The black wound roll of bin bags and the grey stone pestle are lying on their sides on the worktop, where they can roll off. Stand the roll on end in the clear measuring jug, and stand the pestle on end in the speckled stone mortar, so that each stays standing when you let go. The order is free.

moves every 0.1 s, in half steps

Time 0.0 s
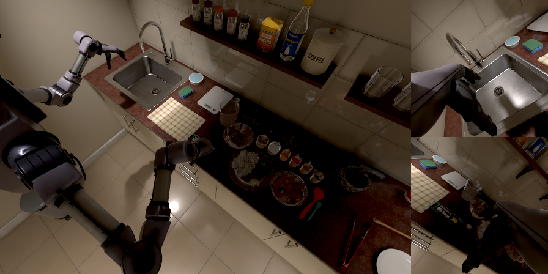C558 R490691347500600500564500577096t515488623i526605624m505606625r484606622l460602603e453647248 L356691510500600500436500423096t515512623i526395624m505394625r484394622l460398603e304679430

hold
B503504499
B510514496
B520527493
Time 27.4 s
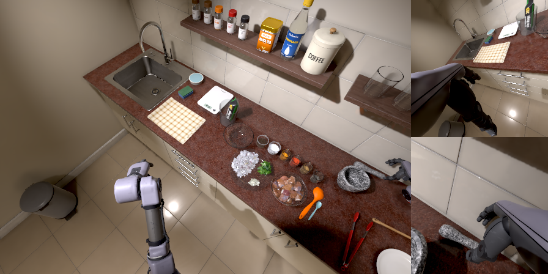C558 R720726337489596525553484583069t515505624i524589626m505589625r489540566l473538560e690664228 L436691320500600500518500402096t515512623i526395624m505394625r484394622l460398603e465679229

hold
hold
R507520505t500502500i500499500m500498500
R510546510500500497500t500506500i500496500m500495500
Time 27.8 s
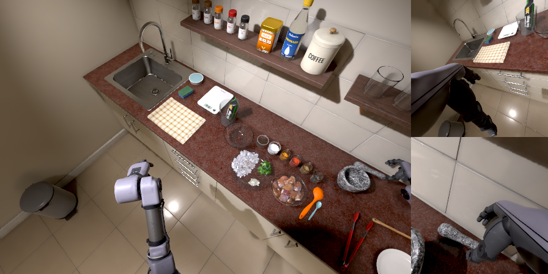C558 R721728337490596526553484583069t515505624i524589626m505589625r489540566l473538560e689666229 L436691320500600500518500402096t515512623i526395624m505394625r484394622l460398603e465679229

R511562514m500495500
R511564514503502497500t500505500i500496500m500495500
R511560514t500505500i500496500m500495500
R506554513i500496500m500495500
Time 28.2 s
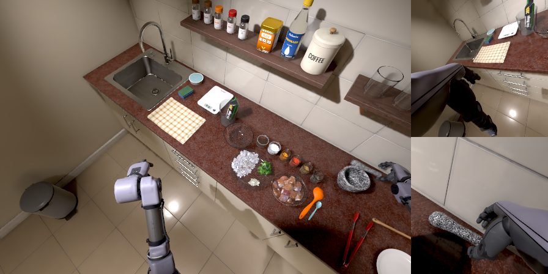C558 R724742340491596527553482583055t515513624i524583626m505582625r489540566l473538560e679674238 L436691320500600500518500402096t515512623i526395624m505394625r484394622l460398603e465679229

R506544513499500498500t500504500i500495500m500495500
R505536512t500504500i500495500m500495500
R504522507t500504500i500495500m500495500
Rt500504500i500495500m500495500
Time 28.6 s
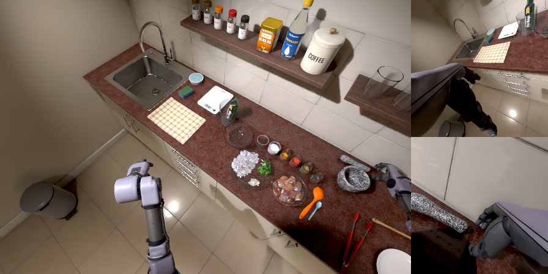C558 R724748343491596527553482583044t516517624i523577626m505575625r489540566l473538560e673674248 L436691320500600500518500402096t515512623i526395624m505394625r484394622l460398603e465679229

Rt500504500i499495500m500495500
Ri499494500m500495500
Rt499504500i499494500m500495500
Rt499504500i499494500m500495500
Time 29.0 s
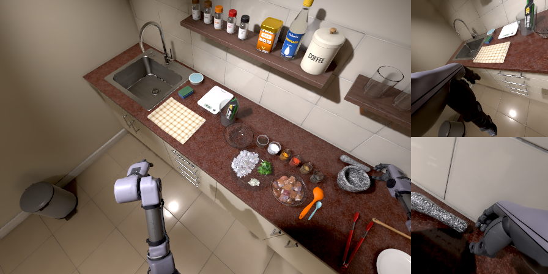C558 R724748342491596526553482583033t515521624i522569626m505569625r489540566l473538560e673674248 L436691320500600500518500402096t515512623i526395624m505394625r484394622l460398603e465679229

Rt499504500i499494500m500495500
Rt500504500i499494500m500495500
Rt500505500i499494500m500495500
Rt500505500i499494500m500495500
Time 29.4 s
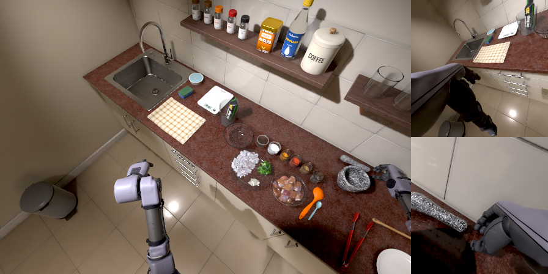C558 R724748342491596526553482583021t515526624i522562626m505562625r489540566l473538560e673674248 L436691320500600500518500402096t515512623i526395624m505394625r484394622l460398603e465679229

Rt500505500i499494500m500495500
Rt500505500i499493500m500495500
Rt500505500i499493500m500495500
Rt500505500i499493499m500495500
